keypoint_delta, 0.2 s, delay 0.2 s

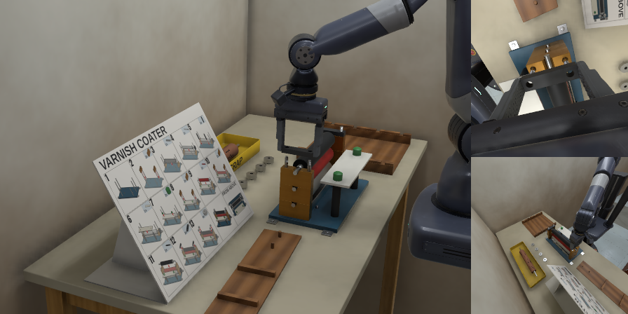R 153 523 1389, 0 100 -1, -91 0 42, 76. Base. Camera 705, 1 37 93, 100 -2 0

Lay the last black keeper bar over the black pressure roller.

R501506500490500504508500495 B500500500
